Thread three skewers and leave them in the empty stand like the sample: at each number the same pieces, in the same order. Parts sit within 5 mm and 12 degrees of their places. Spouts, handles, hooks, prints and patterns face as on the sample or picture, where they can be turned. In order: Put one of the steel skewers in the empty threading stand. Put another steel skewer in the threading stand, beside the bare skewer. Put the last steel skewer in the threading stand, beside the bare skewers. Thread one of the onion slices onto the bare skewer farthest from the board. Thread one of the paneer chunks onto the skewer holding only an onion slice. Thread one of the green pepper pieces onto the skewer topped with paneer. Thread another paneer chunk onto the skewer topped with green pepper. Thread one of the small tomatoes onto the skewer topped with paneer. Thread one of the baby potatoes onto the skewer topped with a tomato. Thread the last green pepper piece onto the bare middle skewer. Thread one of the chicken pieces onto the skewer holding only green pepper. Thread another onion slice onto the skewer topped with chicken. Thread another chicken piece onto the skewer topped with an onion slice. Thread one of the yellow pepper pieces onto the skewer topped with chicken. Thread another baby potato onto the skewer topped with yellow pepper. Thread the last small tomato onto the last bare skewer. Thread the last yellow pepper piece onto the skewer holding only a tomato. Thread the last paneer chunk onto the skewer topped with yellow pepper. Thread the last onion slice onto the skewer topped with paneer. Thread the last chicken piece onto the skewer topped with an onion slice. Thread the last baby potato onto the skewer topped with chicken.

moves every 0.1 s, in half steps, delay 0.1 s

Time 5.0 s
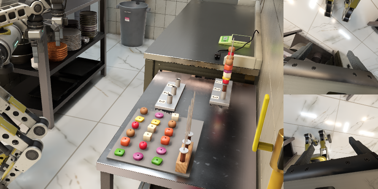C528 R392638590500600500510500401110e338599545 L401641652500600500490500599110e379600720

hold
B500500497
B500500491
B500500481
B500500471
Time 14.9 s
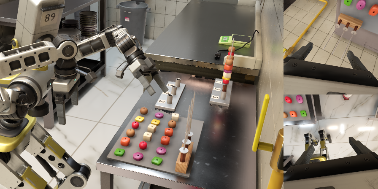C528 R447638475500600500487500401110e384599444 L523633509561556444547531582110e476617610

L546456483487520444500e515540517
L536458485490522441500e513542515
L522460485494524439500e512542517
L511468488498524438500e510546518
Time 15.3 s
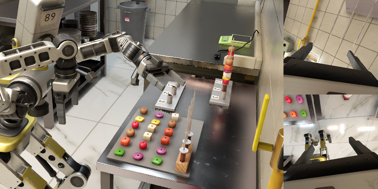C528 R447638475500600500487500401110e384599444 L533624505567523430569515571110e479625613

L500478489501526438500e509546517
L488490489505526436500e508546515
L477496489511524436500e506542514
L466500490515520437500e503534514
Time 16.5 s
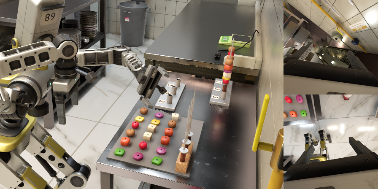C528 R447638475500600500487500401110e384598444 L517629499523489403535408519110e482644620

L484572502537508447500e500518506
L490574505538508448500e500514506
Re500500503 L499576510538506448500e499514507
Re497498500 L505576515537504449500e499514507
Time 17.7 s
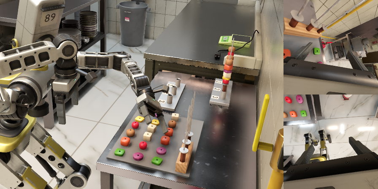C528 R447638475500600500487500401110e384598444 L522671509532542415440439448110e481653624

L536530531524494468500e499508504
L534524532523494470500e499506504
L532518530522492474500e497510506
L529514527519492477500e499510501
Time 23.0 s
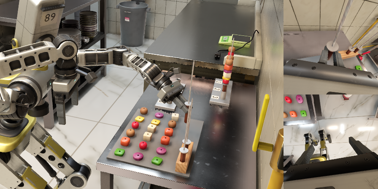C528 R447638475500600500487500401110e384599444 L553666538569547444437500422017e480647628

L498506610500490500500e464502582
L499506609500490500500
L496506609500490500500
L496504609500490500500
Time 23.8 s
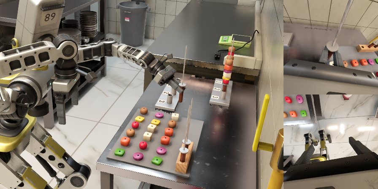C528 R447638475500600500487500401110e384598444 L553668582576546454448500414017e463649660

L498504610500490500500e445496547
L498504610500490500500e446498543
L498504610500490500500
L496504609500490500500
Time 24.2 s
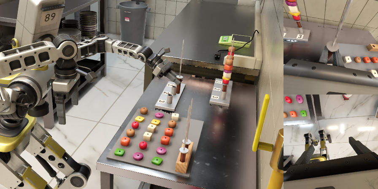C528 R447638475500600500487500401110e384598444 L552669608579547461456500410017e451648670

L498506610500490500500
L498504610500492500500
L496504606500492500500
L496504598500492500500
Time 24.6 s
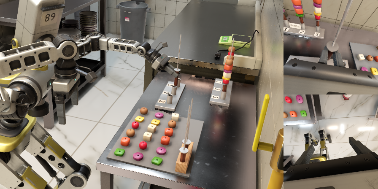C528 R447638475500600500487500401110e384598444 L552670632582547466462500408017e441648677

L498502581
L499500559500498500500
L499502530
hold
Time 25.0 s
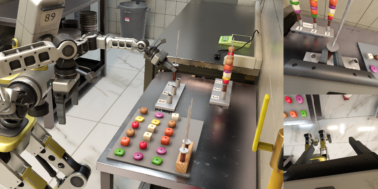C528 R447638475500600500487500401110e384598444 L551670647583547468464500407017e435648679

hold
L500498500
L503498506
L516502529
L530506553
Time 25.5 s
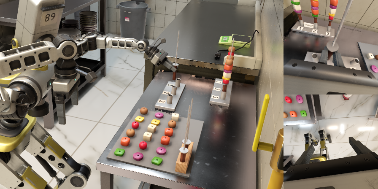C528 R447638475500600500487500401110e384598444 L551670648583547469465500407017e435648679

L533508558
L527510547
L515512525
L506518508
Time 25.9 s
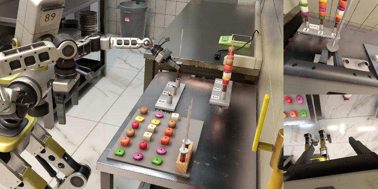C528 R447638475500600500487500401110e384598444 L558672659582547468464500407017e440650677

L501518501
L499522501
L499534501
L500546500
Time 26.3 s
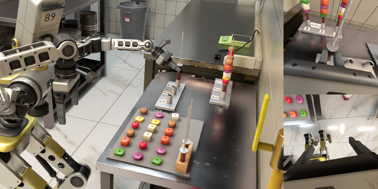C528 R447638475500600500487500401110e384598444 L558676660583547469464500407017e441651676

L500548500
L500536500
L500520500
hold
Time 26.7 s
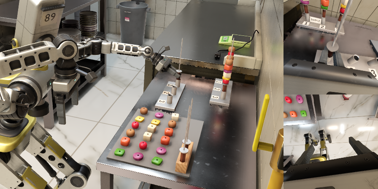C528 R447638475500600500487500401110e384598444 L558685660583547469464500407017e441654676

hold
L499502499500500500521
hold
hold
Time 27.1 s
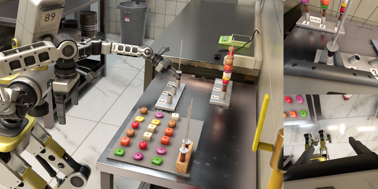C528 R447638475500600500487500401110e384598444 L558686660583547469465500406031e441654676

hold
L496498502
L473494511
L445490517
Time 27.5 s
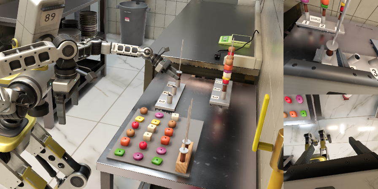C528 R447638475500600500487500401110e384598444 L557686660583547469464500407038e441654676

L422484509500502500500
L417484486
L440490444500506500500
L470496403500508500500
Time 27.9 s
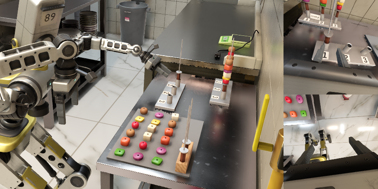C528 R447638475500600500487500401110e384598444 L542683660583547468464500407038e427649682

L491500384499508501500
L496500381499508501500
L498500383500508500500
L498500383500508500500e544508489
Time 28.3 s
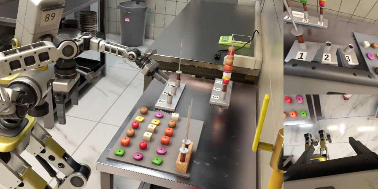C528 R447638475500600500487500401110e384598444 L539683636580547463458500409038e427649682

L498500383500508500500e548508484
L496500384500508500500e552512480
L496502384500508500500e556518476
L498500385500510500500e564516467
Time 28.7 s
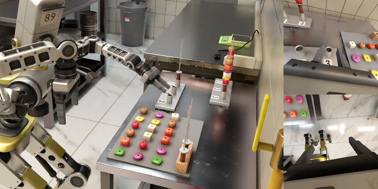C528 R447638475500600500487500401110e384598444 L538683611578547458453500412038e437652678

L498502385500510500500
L496500384500510500500
L496500384500508500500
L496502384500508500500
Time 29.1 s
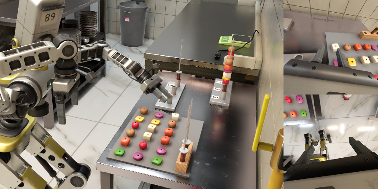C528 R447638475500600500487500401110e384598444 L537683586575547453446500416038e450656670

L498502385500510500500e565518437
L498500385500510500500e563512430
L496500384500508500500e560512425
L496502384500508500500e555514418
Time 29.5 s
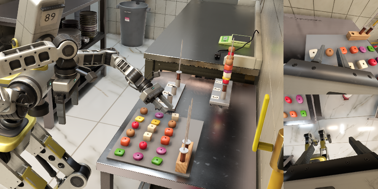C528 R447638475500600500487500401110e384598444 L537683561571547448441500419038e464660657

L496500384500510500500e550514412
L496500384500510500500e543510411
L498502385499508499500e538504407
L502502387499506499500e532504401
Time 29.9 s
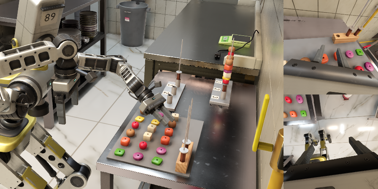C528 R447638475500600500487500401110e384598444 L536683536568547444436500423038e475663638

L511504389500506500500
L519506398500506500500
L524508421
L525508447500504500500
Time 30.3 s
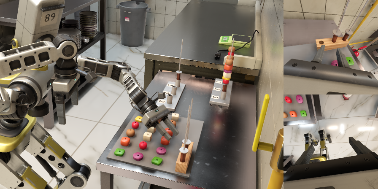C528 R447638475500600500487500401110e384598444 L538685513565547441433500426038e480664617

L518504475
L507502493
hold
hold
L511502491
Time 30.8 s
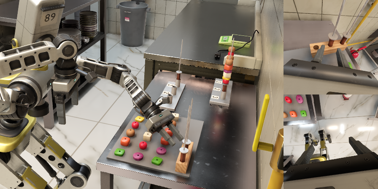C528 R447638475500600500487500401110e384598444 L541686508564547440432500427038e481663609

L523504481
L532506472
L533506471
L528504477
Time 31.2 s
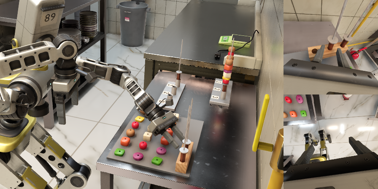C528 R447638475500600500487500401110e384599444 L545686505564547440432500427038e481663604

L517502485
L507502493
hold
L500500500
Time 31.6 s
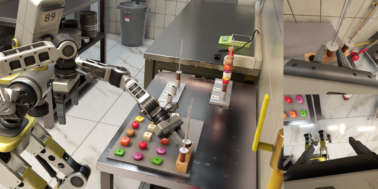C528 R447638475500600500487500401110e384599444 L549687501564547440432500427038e480662598

L500500500500500500492
hold
L500500500500500500492
hold
